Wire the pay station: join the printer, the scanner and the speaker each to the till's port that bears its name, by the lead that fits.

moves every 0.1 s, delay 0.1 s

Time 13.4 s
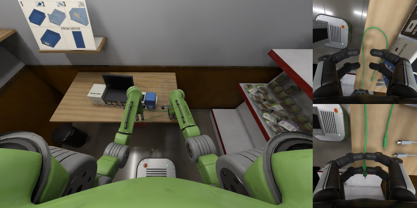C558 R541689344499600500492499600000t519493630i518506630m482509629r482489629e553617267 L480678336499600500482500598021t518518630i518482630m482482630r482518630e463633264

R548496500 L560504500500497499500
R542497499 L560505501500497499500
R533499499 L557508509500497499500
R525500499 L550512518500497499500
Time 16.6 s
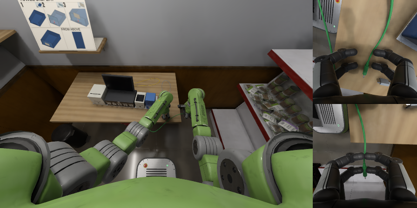C558 R565689344500600500494500600000t519493631i518506631m482509629r482489629e557617267 L520703351499600500465499594032t518524630i518476631m482476631r482524631e482627285

hold
hold
hold
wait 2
L504503495t500500501i500502500m500502500r500498500
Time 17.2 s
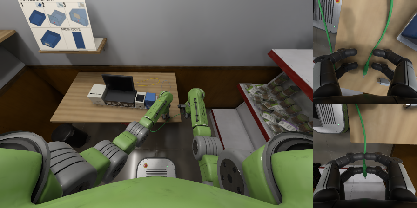C558 R565689344500600500494500600000t519493630i518506631m482509629r482489629e557617267 L520703351499600501465499594032t518524631i518476631m482476631r482524631e482627285

L508503495t500499500i500503499m500503499r500497499
L507503495t500494498i500510496m500510496r500490496
Lt500498500i500503499m500503499r500497499
Lt500494499i500509497m500509497r500491497
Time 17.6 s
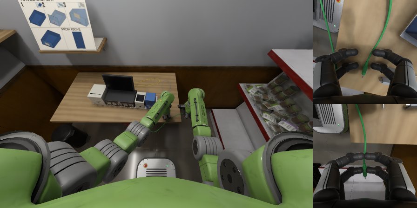C558 R565689344500600500494500600000t519493630i518506631m482509629r482489629e557617268 L522704350499600500465500594022t518520629i518482628m482482628r482517628e483627285

L500501498t500502502i500496502m500496502r500505502
Lt500503503
hold
Lt500504503
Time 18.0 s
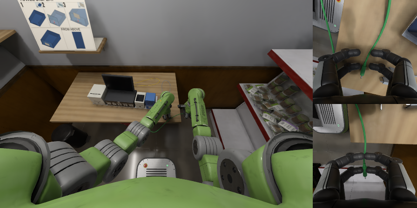C558 R565689344500600500494500600000t519493631i518506631m482509629r482489629e557617268 L522704350499600500465500594024t519520629i518480630m482480630r482521630e483627285

Lt500505504r500501501
L500502499500501499500
L502502500499508499500
L504501500499517499500t500505504
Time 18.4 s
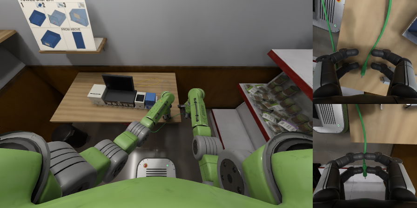C558 R565689344500600500494500600000t519493631i518506631m482509629r482489629e557617268 L522704350499600500466500594025t519520629i518479630m482479630r482522631e483627286

L506501501500522500500t500506505
L506502500500522500500
L504502500499515499500
L502502499t499506504
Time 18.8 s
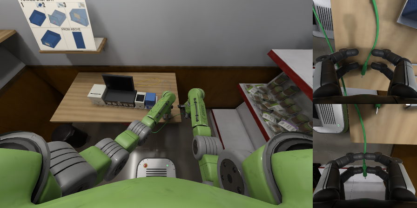C558 R565689344500600500494500600000t519493631i518505631m482509629r482489629e557617268 L525704351499600500495500600026t519521630i518479630m482479630r482522631e484626287

hold
hold
hold
L500498499t500506504
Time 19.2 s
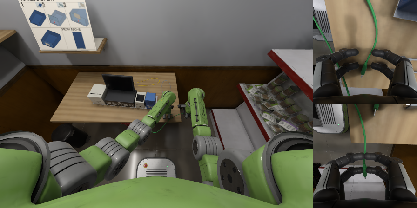C558 R565689344500600500494500600000t519493631i518506631m482509629r482489629e558617268 L525703351499600500496500600027t518522630i518479630m482479630r482522631e485626287

L500494499500501500500
L502491500500506500500
L503489501500512500500
L504489503500515499500t500497498
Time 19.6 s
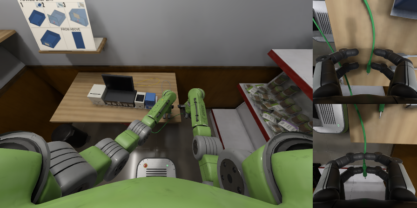C558 R564689344500600500494500600000t519493631i518505631m482509629r482489629e557617267 L526700351499600500507500600032t518527634i518479630m482479630r482522631e484625286

L503493502500515499500t500495497
L501496501500509500500
Lt500497498
L500499499500501500500
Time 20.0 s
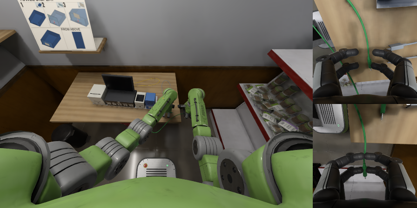C558 R565689344500600500494500600000t519493631i518505631m482509629r482489629e557617267 L527699352499600500518500598027t518522631i518479630m482479630r482522631e485624287

hold
L499499499
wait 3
L498499499
hold
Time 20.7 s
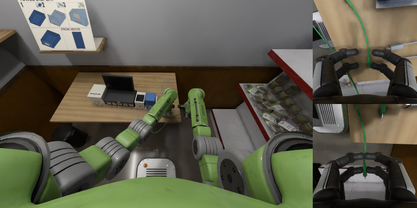C558 R565689344500600500494500600000t519493631i518505631m482509629r482489629e557617267 L527699351499600500519500598027t518522631i518479630m482479630r482522631e485624287

hold
hold
L500501500500490500500r500499499
L502502501500480500500t500495498i500507498m500507498r500492497
L503502502500474500500t500498500i500502501m500502501r500498500
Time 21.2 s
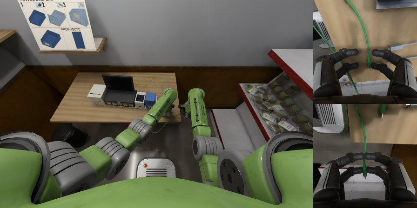C558 R565689344500600500494500600000t519493631i518505631m482509629r482489629e557617267 L527699352499600500510501600027t518522631i518479630m482479630r482522630e486624288

L503503502500476500500t500496499i500506498m500506498r500494498
L501506499500485500500t500491496i500513494m500513494r500487494
L500509497t500500501i500499501m500499501r500501501
L499510493
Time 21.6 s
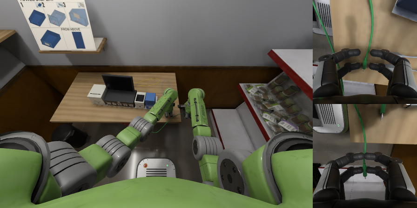C558 R564689344500600500494500600000t519493631i518505631m482509629r482489629e557617267 L528701352499600499483501598010t518514628i518488627m482488627r482512627e487623289

L499508492
L499506493
L499503496500500500500
hold
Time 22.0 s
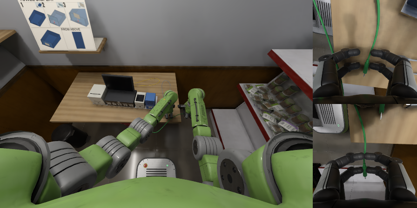C558 R565689344500600500494500600000t519493631i518505631m482509629r482489629e557617268 L528704351499600500483500599022t518519630i518482631m482482631r482519630e487624288

Lt501500501
hold
Lt501500502
hold
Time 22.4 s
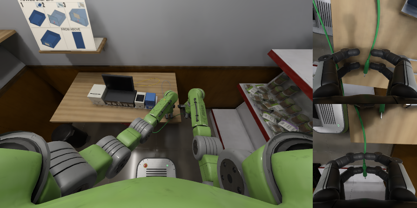C558 R564689344500600500494500600000t519493631i518505631m482509629r482489629e557617267 L528704351499600500483500599022t519519630i518481631m482481631r482519630e487624288

Lt500500502
hold
hold
Lt500501502i500501500m500501500
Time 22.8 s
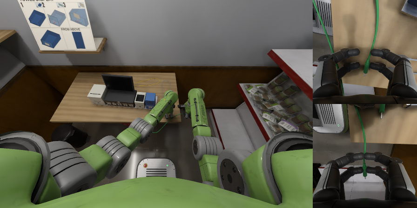C558 R565689344500600500494500600000t519493631i518505630m482509629r482489629e557617267 L528704351499600500483500599022t519519630i518481631m482481631r482519630e487624288

Lt500501501i500505500m500505500r500495500
hold
Li500505500m500505500r500495500
Li500505500m500505500r500501500
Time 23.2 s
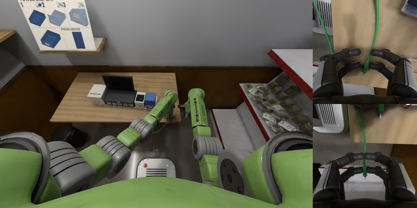C558 R565689344500600500494500600000t519493631i518505630m482509629r482489629e557617267 L528704351499600500483500599018t519519630i518485631m482485631r482516631e487624288

Li500505500m500505500r500502500
Li500505500m500505500
Li500505500m500505500
Li500505500m500505500
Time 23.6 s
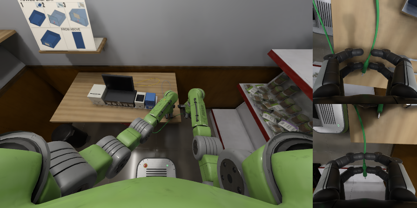C558 R565689344500600500494500600000t519493631i518505630m482509629r482489629e557617267 L528704351499600500483500599013t519519629i518491631m482490631r482517631e487624288

Li500505500m500505500
Li500505500m500500499
Li500505500m500499499
Lt500496500i500503498m500505497r500496498
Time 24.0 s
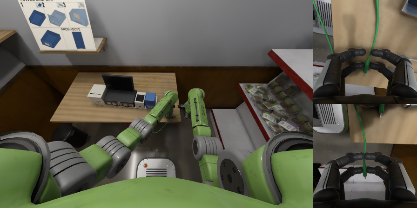C558 R565689344500600500494500600000t519493631i518505630m482509629r482489629e557617268 L528704351499600500483500599007t519519629i518496631m482493631r482518631e487624288

Lt500490497i500510492m500514492r500487493
Lt500484493i500517485m500522485r500478487
Lt500483491i500521482m500526480r500473483
Lt500485492i500519484
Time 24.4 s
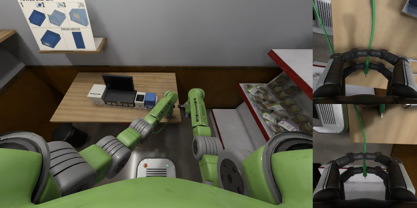C558 R565689344500600500494500600000t519493631i518505630m482509629r482489629e557617267 L528704350499600500483500598000t519512627i518501627m482496629r482516629e487624288

Li500520484m500525481
Lm500526480r500473483
L498492498t499486492i500521483
L497479497500499500500
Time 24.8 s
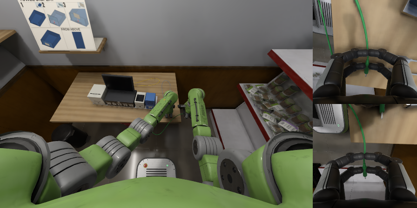C558 R565689344500600500494500600000t519493631i518505630m482509629r482489629e557617267 L528704350499600500483500598000t519512628i518501628m482496630r482516630e486624288

L493464492500497500500t499485491i500521482m500527479r500472482
L487455484500494500500t500485491e486506482
L474457477500488500500e480511476
L461465474500481500500i500522481m500527478
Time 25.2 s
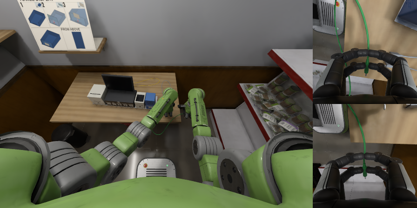C558 R564689344500600500494500600000t519493631i518505630m482509629r482489629e557617267 L524689346500600500476499597000t518511629i518501629m482496631r482516631e480627279

L449478476499476500500r500471481
L443488479498472501500
R492499499502497500500 L439494484498470501500t501485490
R482498498505491500500 L438497489499470501500
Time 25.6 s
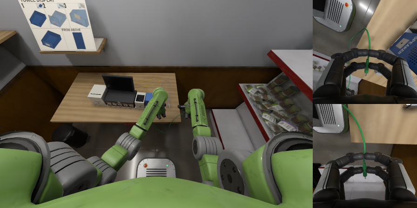C558 R565690344500600500494500600000t519493631i518505630m482509629r482489629e557617267 L504682337500600500444500583000t518511629i518501629m482496631r482516631e468631268

R471497496507484501500 L437498495499472501500r500471480
R462496494509480502500 L437499499499474501500
R455495494510476503500 L437499503500475501500t499490493i500517486m500523483r500476485
R451496494511474504500 L437500505500475501500t499494496i500511491m500518488r500481490
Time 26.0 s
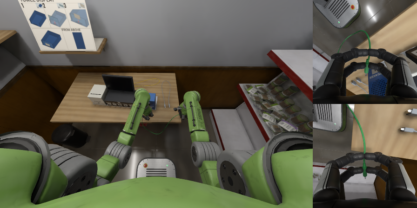C558 R549688343496599512466488593000t519493631i518505630m482509629r482489629e555619258 L476681336500600500415500552000t519511629i518501629m482496631r482516631e460632261

R450496495511473506500 L437500507500477501500t499498498i500505496m500513493r500487494
R450496495510472507500 L437501507500480501500t500503501i500499500m500506498r500493498
R450496495510472508500 L437500507500483501500i500498500m500507497
R451496495509473509500 L438501506500487501500m500507496r500493497
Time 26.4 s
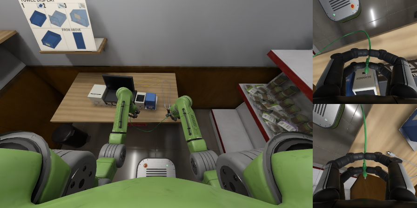C558 R528687341481596522435471571000t519493631i518505630m482509629r482489629e554622252 L451681339501600499403501525000t518514630i518500629m482496633r482516633e455631263

R451496495508473510500 L438501506500490501500
R451495495507472511500 L438501507500494501500t500493496i500510493m500517488r500482490
R451495496506472511500e498502504 L437500507501496501500t500487491i500519484m500525479r500473481e481501518
R451497497505472512500 L438501506501496501500t500485489i500521481m500528475r500470477
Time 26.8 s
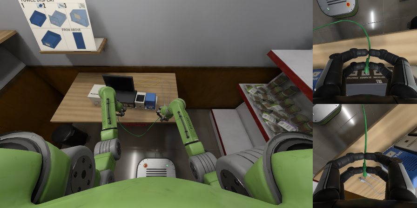C558 R507685339460589520419455538000t519493631i518505631m482509630r482489629e553623252 L425682341501600499401501515000t518512628i518501628m482496632r482516632e448630269

R453501498503474512500 L438503507500496502500t500490493i500515487m500524481r500475483
R457507500502476511500 L439505508500497502500t500495497i500509493m500518487r500481489
R471517503501483508500 L453515509500498501500t500499499i500504497m500513492r500487493
R487525507501491504500 L473527510501499501500t500504502i500497501m500506496r500493497
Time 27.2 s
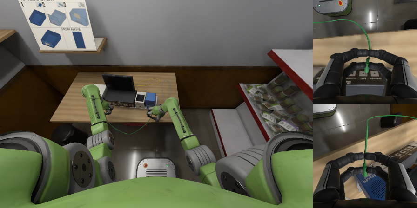C558 R490687338444582506418443510000t519493631i518506631m482509630r482489629e550624262 L402685344501600499401501510000t518512628i518501628m482496632r482516632e438628277

R499525509 L491530512
R504517512 L500523514r500493497
R504508510500501501500 L502512512t500497498i500504497m500512492r500487493
L502504506t500489493i500515489m500521484r500478486
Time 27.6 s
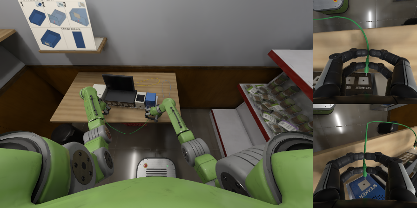C558 R490695342442582505419442507000t519493631i518506631m482509630r482489629e548626267 L400694349500600499401500510001t518515629i518499629m482495632r482516632e436628282

Lt500483489i500522481m500528475r500470478
R501499499 Lt500487492i500517486m500526478r500473481
Lt500492496i500512491m500521484r500478486
Lt501497499i500507496m500516490r500484492
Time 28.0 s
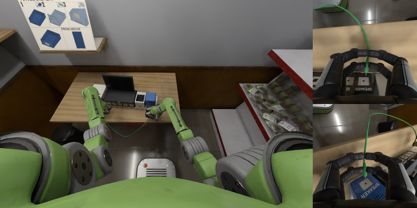C558 R490695343442581505419442508000t519493631i518506631m482509630r482489629e548626268 L400695350500600500401500510000t518512627i518501627m482496632r482515632e436628282

Lt501501501i500501500m500510495r500490496
L503499500t500504502i500497502m500507497r500494497
Lt500503501m500507496
R502499499 Li500498501
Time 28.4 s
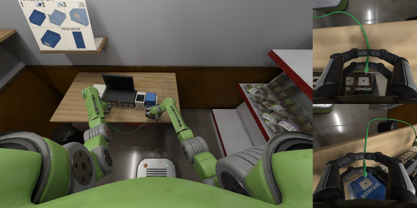C558 R490695343442581505419442508000t519493631i518506631m482509630r482489629e548626267 L400695350500600500401500510000t518515629i518499629m482496633r482516632e436628282

Lt500494497i500508494m500515489r500484491
Lt500487492i500517486m500523481r500475484
L501499499t500483490i500522481m500528475r500470478
Lt500489494i500516488m500524481r500475483
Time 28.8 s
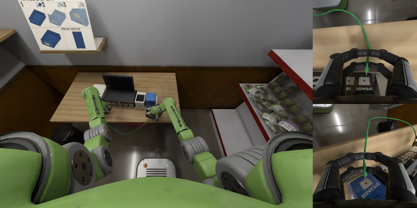C558 R490695343442581505419442508000t519493631i518506631m482509630r482489629e548626268 L400695350500600500401500510000t518512627i518501627m482496632r482516632e436628282

Lt500494497i500510493m500519486r500480488
Lt500499500i500505497m500513492r500486493
Lt500503502i500498501m500507496r500493497
Lt500504501i500497501
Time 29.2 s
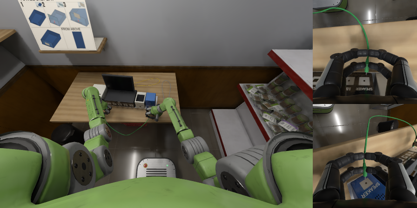C558 R490695343442581505419442508000t519493631i518506631m482509630r482489629e548626267 L400695350500600500401500510000t518512628i518501628m482496632r482516632e436628282

Lt500503501
Lt500501500i500500499m500508495r500492496
Lt500492496i500511493m500518488r500482490
Lt500485491i500520485m500526479r500473482
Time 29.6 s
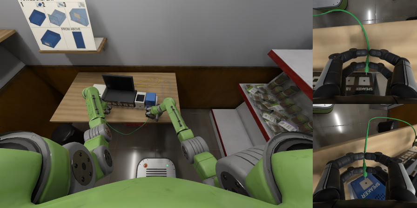C558 R490695343442581505419442508000t519493631i518506631m482509630r482489629e548626267 L400695350500600500401500510000t518514629i518500627m482496632r482516632e436628282

Lt500484490i500520483m500528475r500470478
Lt500488493i500517486m500526478r500472481
Lt500493496i500512491m500521484r500478486
Lt500498498i500506495m500516489r500484491
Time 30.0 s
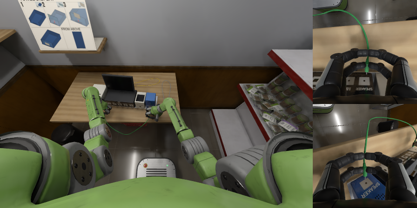C558 R490695343442581505419442508000t519493631i518506631m482509630r482489629e548626267 L400695350500600500401500510000t519512628i518501628m482496632r482516632e436628282

Lt500502500i500500499m500510494r500490495
R499500503500501500500 Lt500504502i500497501m500506496r500493497
R498500508500503500500
R498500510500504500500
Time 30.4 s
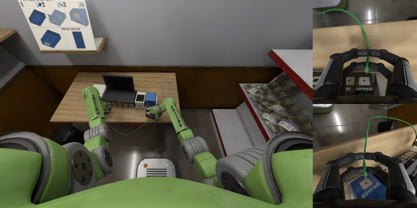C558 R489695344442581506419442509000t519493631i518506631m482509630r482489629e548626269 L400695350500600500401500510000t519515629i518500628m482496633r482516632e436628282

R500500508 Lt500493496i500509494m500517488r500483490
R501499506 Lt500486491i500518485m500525479r500474482
R502499505 Lt500483489i500521482m500528474r500470478
R502498505 Lt500488493i500517486m500526478r500473481
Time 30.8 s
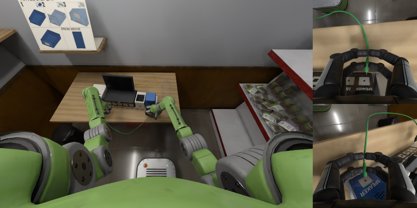C558 R489695348442581507419442511000t519493631i518506631m482509630r482489629e547626271 L400695350500600500401500510000t519512627i518501627m482496632r482516632e436628282

R503498506 Lt500493497i500512492m500521484r500478487
R502497506 Lt499497499i500507496m500516489r500484491
Lt499502501i500501500m500510494r500490495
Lt500504502i500497501m500507496r500493497
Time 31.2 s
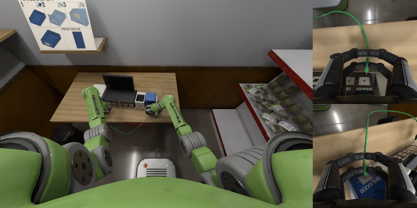C558 R490695350442581507419442511000t519493631i518506631m482509630r482489629e547625274 L400695350500600500401500510000t519512628i518501628m482496632r482516632e436628282

Lt500503501
Rr500525482 Li500498501
Lt500496498i500506497m500513492r500487493
Lt500488494i500516489m500522483r500477486
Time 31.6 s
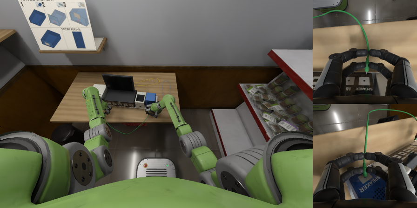C558 R490695350443581507419442511000t519493631i518506631m482509630r482489629e547625273 L400695350500600500401500510000t518515629i518499628m482496633r482516632e436628282

R501499502 Lt500483490i500522482m500528475r500470478
R502498506 Lt500487492i500518485m500526477r500472480
R502498510 Lt500492495i500513489m500522483r500477485
R502497512 Lt500497498i500507495m500516489r500483491
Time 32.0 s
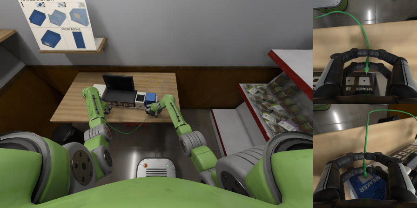C558 R490695351443582507419442511000t519493631i518506631m482509630r482489629e547625275 L400695351500600500401500510000t518511628i518501628m482496632r482516632e436628282

R502497512 Lt500501501i500501499m500510494r500489495
Lt500504502i500497501m500507496r500493497
hold
Lt500502500
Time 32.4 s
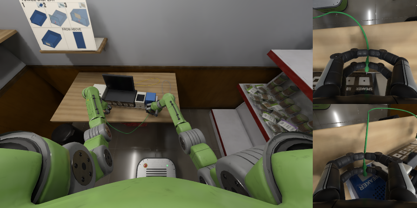C557 R490695353443582507419442511000t519493631i518506631m482509629r482489629e546625278 L400695351500600500401500510000t518515629i518499629m482496633r482516632e436628283

Lt500494496i500508494m500516489r500484491
Lt500486492i500518486m500524480r500475483
Lt500484490i500522482m500528475r500470478
R501497506 Lt500489493i500517487m500525479r500473482
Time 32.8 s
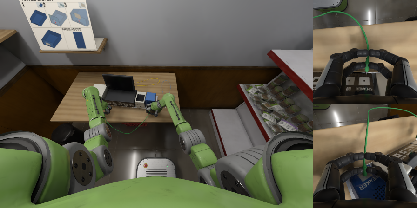C557 R490695353443582507419442511000t519493631i518506631m482509629r482489629e546625278 L400695351500600500401500510000t518511627i518501627m482496632r482516632e436628283

R501498503 Lt500494497i500511492m500520485r500479487
R501498500 Lt500498499i500505496m500515490r500485492
R500498498 Lt500503501i500499500m500508495r500491496
R500498498 Lt500504502i500497501m500507496r500493497
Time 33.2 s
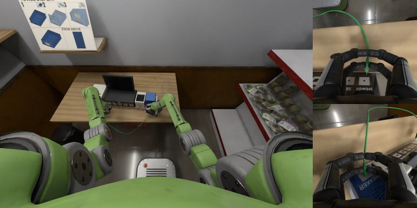C558 R490695352443582508419442511000t519493630i518506631m482509630r482489629e547625275 L400695351500600500401500510000t518512628i518501628m482496633r482516632e436628283

Lt500503501
Lt500500499i500500499m500509494r500491495
Lt500491495i500511492m500518486r500481488
R501499498 Lt500485491i500520484m500526477r500472480
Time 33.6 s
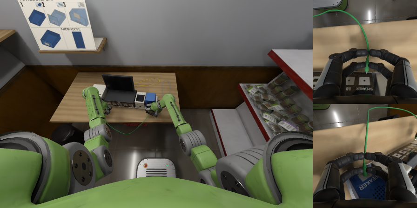C558 R490695352442581507419442511000t519493630i518506631m482509630r482489629e547625275 L400695350500600500401500510000t518514628i518500627m482496633r482516632e436628282

Lt500485491i500520484m500528475r500470478
L502499501t500490495i500516488m500525480r500474483
L503499505501500500500t500495497i500510492m500520485r500480487
L505499509t500499499i500504496m500514490r500485492
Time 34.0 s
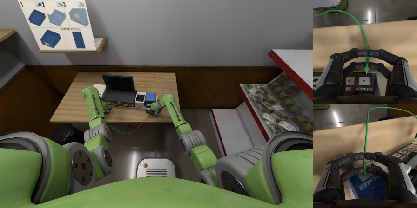C558 R490695352442581507419442511000t519493630i518506631m482509630r482489629e547625274 L401695351500600500401500510000t518512627i518501627m482496632r482516632e436628282

L505499509502500500500t500503502i500498501m500508495r500492496
L504499508t500504502i500497502m500507496r500493497
L503499507i500497502
L502498506t500500499i500500499m500509495r500491496
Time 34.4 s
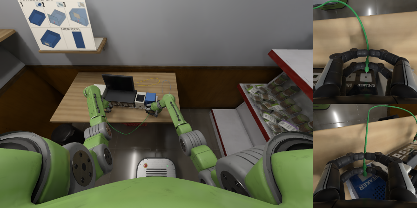C558 R490695351442581507419442511000t519493631i518506631m482509630r482489629e547625274 L402695355500600502401500510000t518515629i518499629m482496633r482516632e436627284

L501498505t500492495i500511491m500519486r500481488
L501499505t500485490i500520483m500526477r500472480
L502498507t500485491i500520484m500528475r500470478
L502496509t500489494i500516488m500525479r500474482
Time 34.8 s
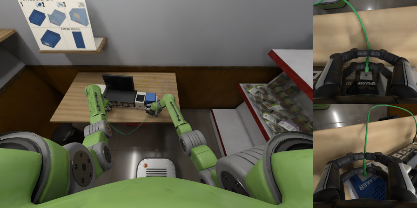C558 R490695352442581507419442511000t519493631i518506631m482509630r482489630e547625275 L402696357500600501401500510000t518512626i518501627m482496632r482516632e436626287

L502496509t500494498i500510493m500520485r500479487
R500500498 Lt500499500i500505497m500515490r500485492
Lt500503502i500499501m500509495r500491496
L502496506501501500500t500504502i500497502m500507496r500493497
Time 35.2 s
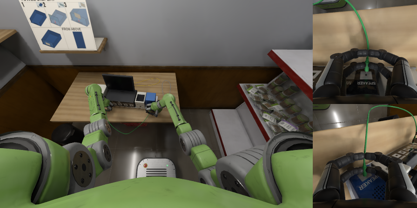C558 R490695352442581507419442511000t519493631i518506631m482509630r482489630e547625276 L402696358500600501400500510000t518513628i518501627m482496633r482516632e435625288

Lt500503501
Lt500500499i500500499m500509494r500491495
Lt500492495i500511491m500519486r500481488
L501498501t500485491i500520483m500527477r500472480
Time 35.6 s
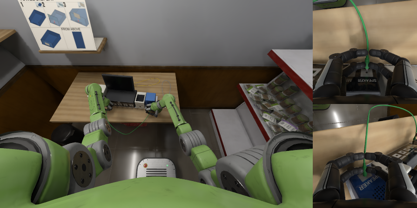C558 R490695352442581507419442511000t519493631i518506631m482509630r482489630e547625275 L403695359500600502401500511000t518515629i518499628m482496633r482516632e436625288

L501498502t500485491i500520483m500528474r500470478
L501498506t500490495i500514489m500524480r500475483
L502497510t500495498i500509494m500519486r500480488
L502496513t500500501i500503498m500513491r500486493
